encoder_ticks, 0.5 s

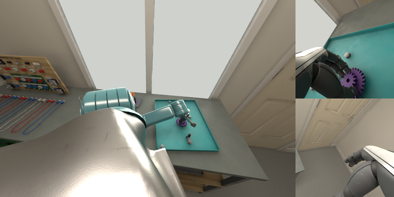R joints 120 26 -61 98 80 -114 66, 459 -111 506, 0 0 -100, 100 0 0, 96, tips 15 -12 123, 21 106 124, 4 106 125. L joints 3 26 2 119 4 -85 40, 434 375 33, 0 0 -100, -85 -53 0, 30, tips 15 -23 124, 25 -68 125, 6 -69 125. Torso joints 314. Base. Head 71 42. Camera 93 79 577, 24 71 -66, 95 -32 0
3416,2345,1351,3159,2958,755,2803,96,15,-12,123,21,106,124,4,106,125,2087,2347,2067,3402,2093,1077,2500,30,15,-23,124,25,-68,125,6,-69,125,314,0,0,2048,2858,2522

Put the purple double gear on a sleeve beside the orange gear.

3416,2345,1351,3159,2958,755,2803,96,15,-12,123,21,106,124,4,106,125,1933,2421,2303,3517,2269,1062,2430,16,17,-38,121,23,-61,123,6,-62,123,314,0,0,2048,2858,2522
